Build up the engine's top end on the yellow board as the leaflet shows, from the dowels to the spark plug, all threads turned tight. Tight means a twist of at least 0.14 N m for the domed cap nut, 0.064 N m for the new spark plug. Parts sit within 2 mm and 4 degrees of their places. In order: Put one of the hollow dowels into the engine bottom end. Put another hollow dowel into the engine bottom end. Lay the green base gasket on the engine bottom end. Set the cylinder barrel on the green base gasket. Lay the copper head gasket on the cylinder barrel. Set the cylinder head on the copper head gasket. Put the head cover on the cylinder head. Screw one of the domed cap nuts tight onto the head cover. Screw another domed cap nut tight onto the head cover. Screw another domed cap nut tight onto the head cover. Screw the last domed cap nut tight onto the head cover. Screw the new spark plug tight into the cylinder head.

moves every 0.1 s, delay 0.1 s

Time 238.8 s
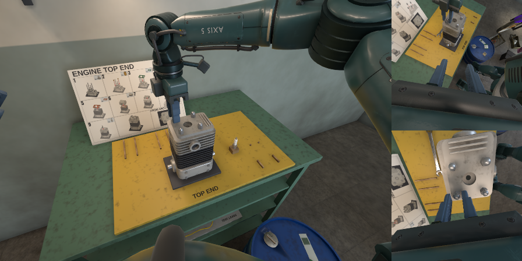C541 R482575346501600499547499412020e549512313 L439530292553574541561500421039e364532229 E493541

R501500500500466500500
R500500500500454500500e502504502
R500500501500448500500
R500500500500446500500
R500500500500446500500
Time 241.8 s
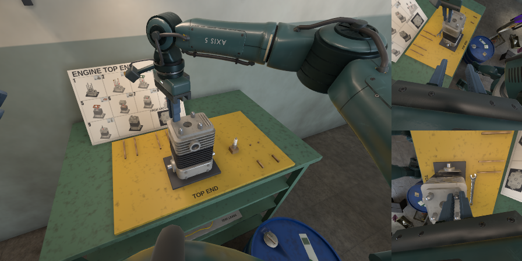C541 R483575346500600500454500589012e552523317 L439530292553574541561500421039e364532229 E493541

R499500500500555500500
R499500500501555500500
R499500500501555501500
R499500500501555501500e500490497
R499500500500554501500
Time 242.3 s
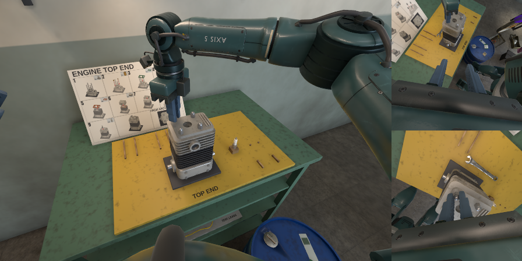C541 R483575346500600500550500587012e552521316 L439530292553574541561500421039e364532229 E493541

R499500500500554500500
R499500500500555500500
R499500500500555500500
R499500500500555500500
R499500500500554501500
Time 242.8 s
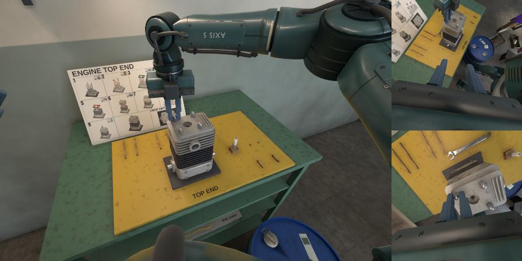C541 R483575346501600500600499506012e551517315 L439530292553574541561500421039e364532229 E493541

R499500500500555501500
R499500500500555500500
R499500500500555500500e496489496
R500500500500551500500
R500500501500534500500
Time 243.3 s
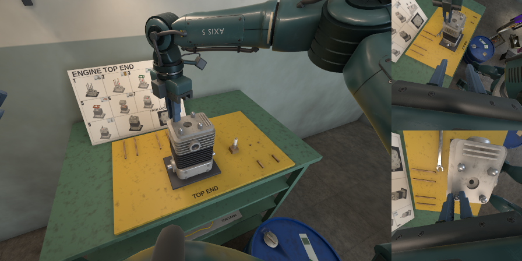C541 R482576346500600500554499416013e549512313 L439530292553574541561500421039e364532229 E493541

hold
hold
hold
R500500501500501500511
hold
hold
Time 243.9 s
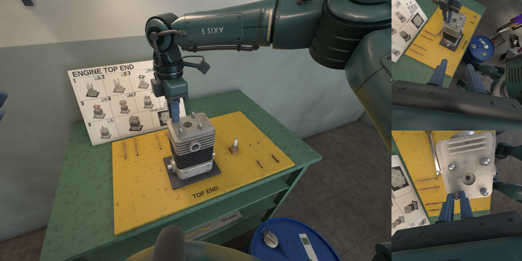C541 R482576346500600499543499410016e549512313 L439530292553574541561500421039e364532229 E493541

R500500499
R500494499
R501483500500498500500
R504476501500492500507
R509477502500484500500
